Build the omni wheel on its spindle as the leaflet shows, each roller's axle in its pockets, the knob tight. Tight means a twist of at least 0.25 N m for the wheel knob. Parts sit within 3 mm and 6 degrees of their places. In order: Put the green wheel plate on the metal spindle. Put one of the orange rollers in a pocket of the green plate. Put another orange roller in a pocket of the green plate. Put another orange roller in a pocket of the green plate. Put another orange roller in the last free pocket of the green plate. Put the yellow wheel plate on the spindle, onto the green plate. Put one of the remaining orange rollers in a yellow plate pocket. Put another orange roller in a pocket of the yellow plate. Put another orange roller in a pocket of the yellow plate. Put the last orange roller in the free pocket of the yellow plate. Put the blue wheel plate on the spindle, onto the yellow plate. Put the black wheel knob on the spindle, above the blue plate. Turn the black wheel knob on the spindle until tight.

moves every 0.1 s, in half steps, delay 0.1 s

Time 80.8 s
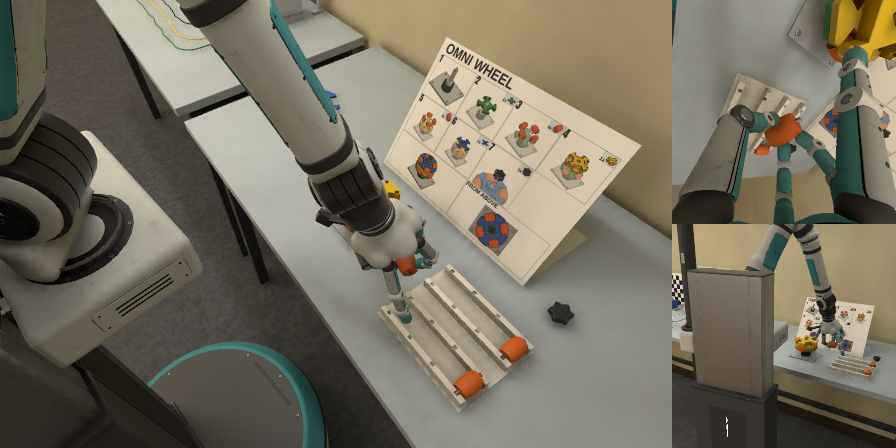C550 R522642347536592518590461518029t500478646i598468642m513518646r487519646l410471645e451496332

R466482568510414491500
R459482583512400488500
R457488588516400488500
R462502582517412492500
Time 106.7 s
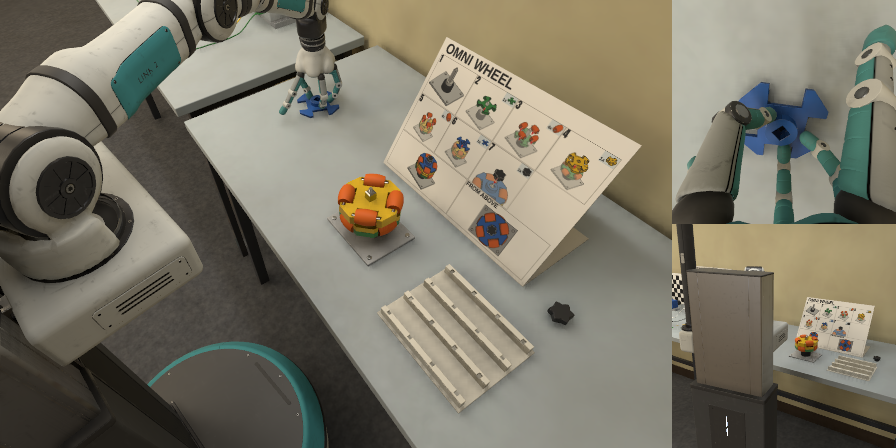C550 R481669500500600500582500443040t500472648i611464631m517524648r484521647l391465632e446567412

Rt500506497i501499498m496494497r503496498l497499497
Rt500509496i498500501m494492497r504494496l500500499
Rt500510496i496501504m494492497r504494496l502501502
R499490497t500510496i496501503m496495498r504493496l503501503
R499476497t500510496i496502503m497495498r504492496l504501503
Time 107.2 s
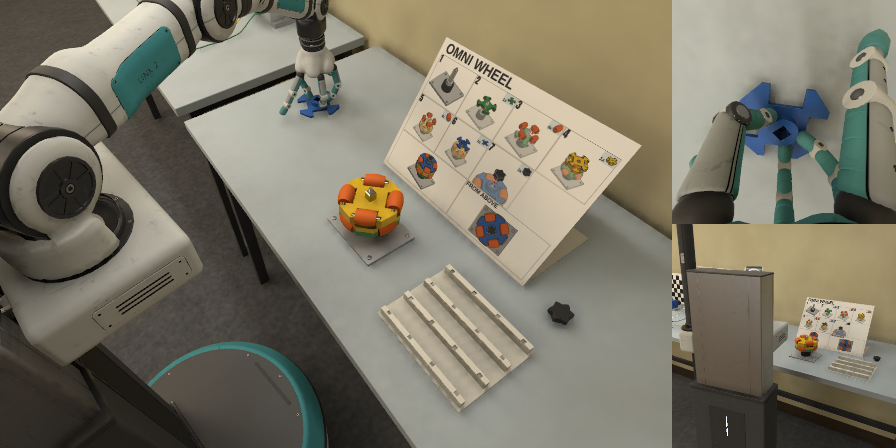C550 R481670500500600500582500443035t500473647i607465634m514520645r486521646l393465635e446567412

R503454488i495502504r504491496l505501503
R508432471500502500500i494502504m497494498l504501503
R514426447500506500500i494502504m496494497l506502504
R518432423500508500500t500512495m496493497r505490496l506502504
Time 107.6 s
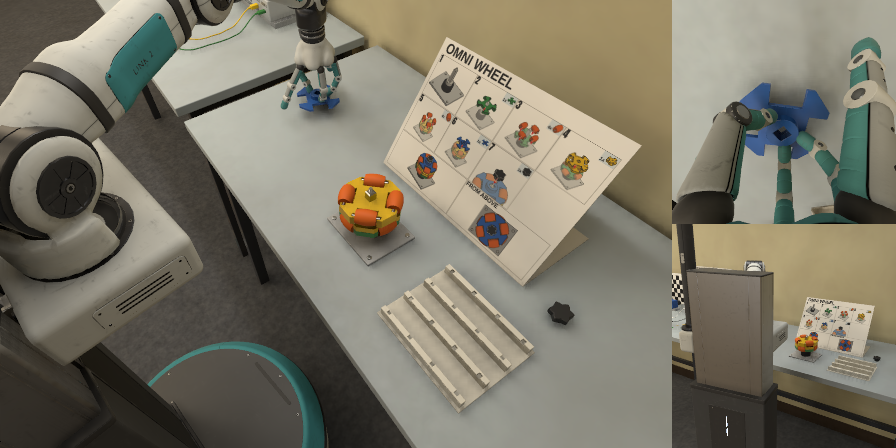C550 R481662497500600500582500443035t500473647i602467638m514520646r485521646l398467638e446557410

R524442406500508500500t500514494i495502503m495492496r506488495l504501503
R527450394499510502500i495502503l503501502
R529458388497510501500t500513494r506488494
R531464385498512499500i496501502l499500499
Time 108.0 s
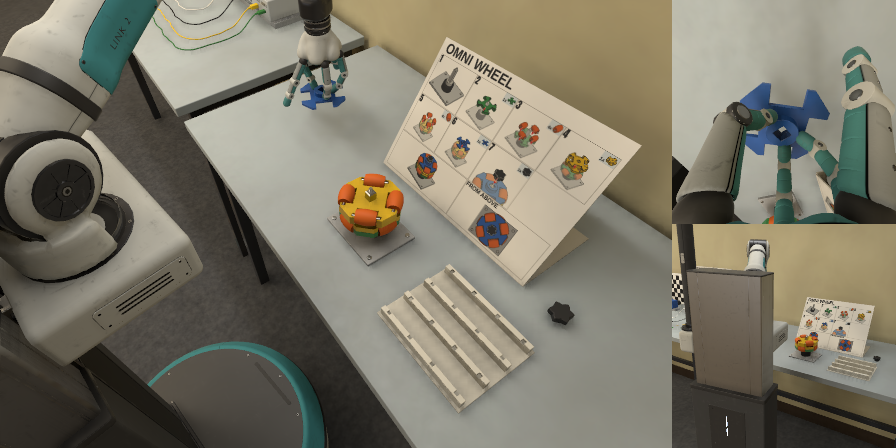C550 R486649479500600501578501437034t500474647i595469642m514520646r485521647l403468642e448533400

R531466385498512499500l499500499
R530468382499514502500l501500500
R530470382499514502500i498501501l503501501
R532470383498514499500i498501501m495491496r505488494l504501502
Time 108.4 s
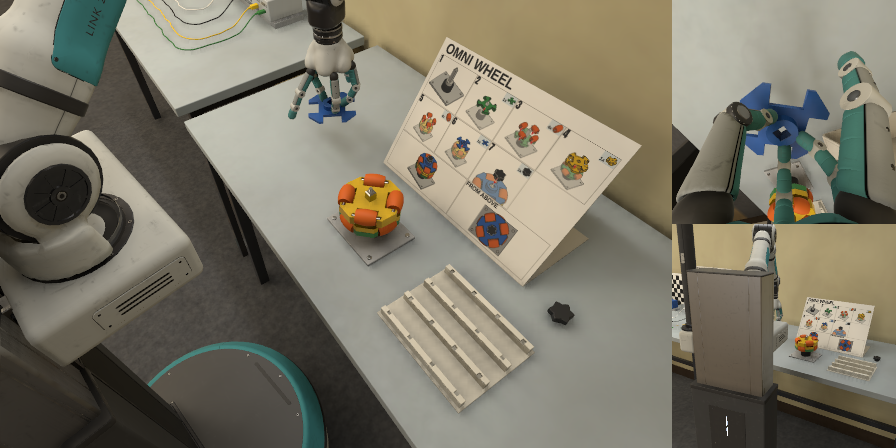C550 R493642455500600501572501431034t500474647i592470644m514520646r485521647l404469642e449517386

R531470385498512499500l504501502
R529470384498512499500i498500500l504501502
R530472382497512501500
R532472383499512502500
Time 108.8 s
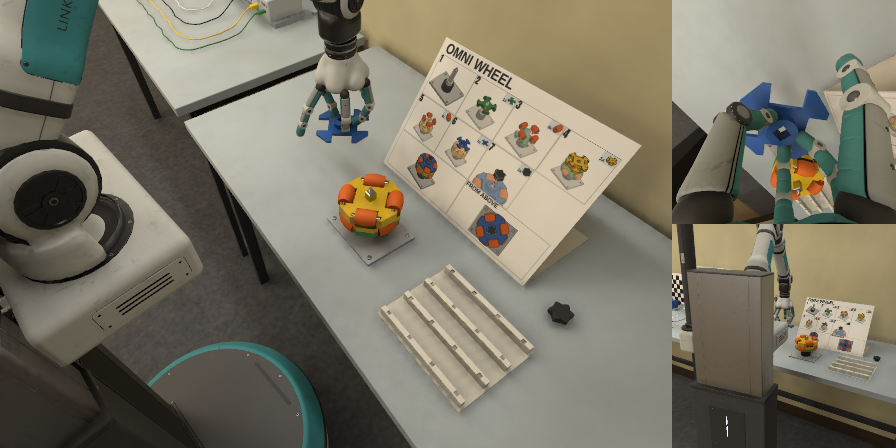C550 R499636430500600501565500424034t500474647i590471645m513519646r485520647l409470644e449506372

R532476383500512500500
R532480383498512499500
R530488387498510499500
R526500400498506499500
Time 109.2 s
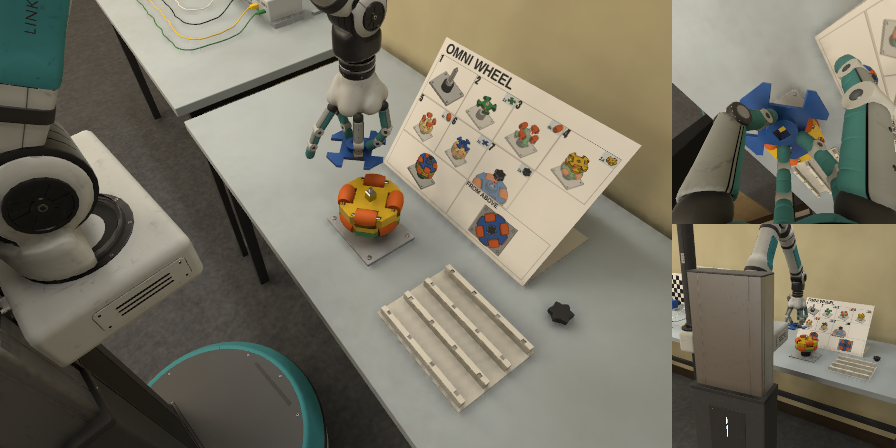C550 R506632405500600501558501418034t500473647i589471645m513519646r485520647l410470645e448499358

R520514424498504499500
R511522455497504501500
R504520480
R501510494
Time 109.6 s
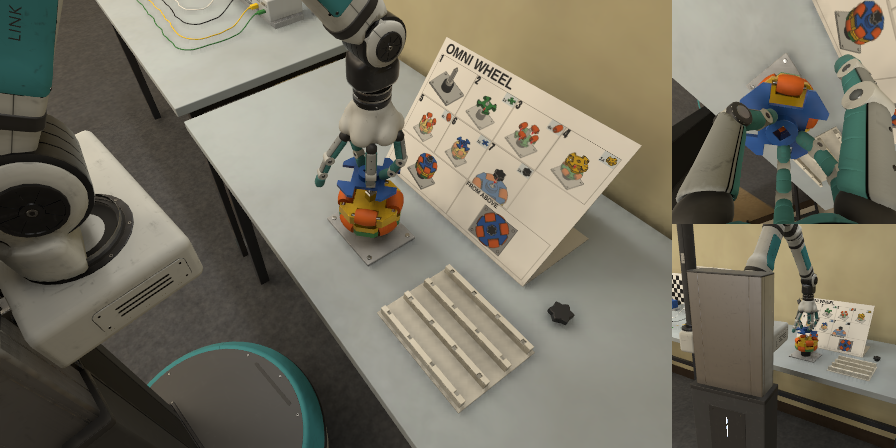C550 R511634389500600500555500416034t500473647i589471645m513519646r485520647l410470645e450498352

hold
hold
hold
R501506498
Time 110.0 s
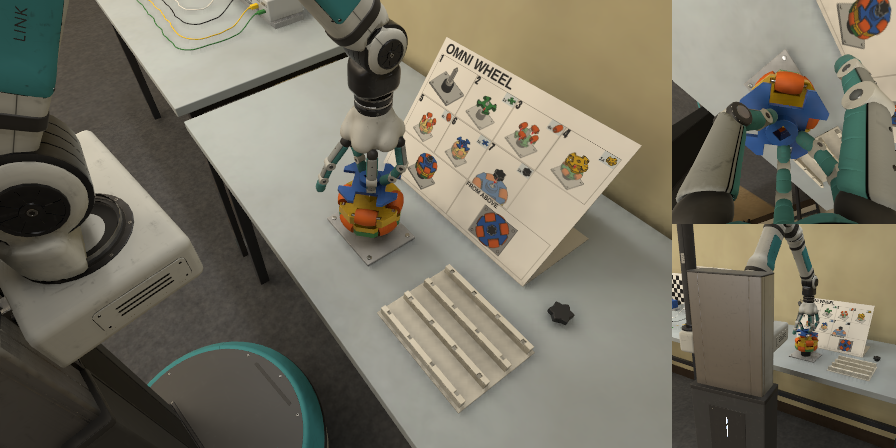C550 R511636388500600500554500416034t500473647i589471645m513519646r485520647l410470645e451499353

R503512499503498499500
R503518499
R502518496
R499518497501498498500
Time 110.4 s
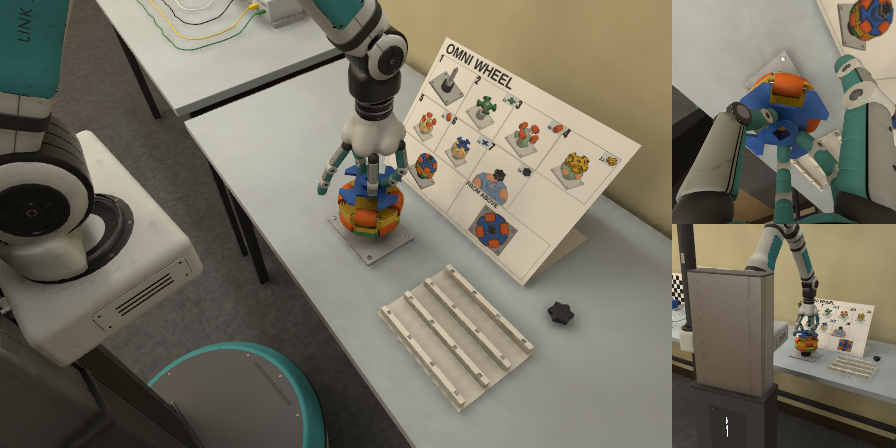C550 R511638388500600501555500416034t500473647i589471645m513519646r485520647l410470645e453500353

R499518497
R499518497
R499516497t499513494m495491495l501501500
R498514499
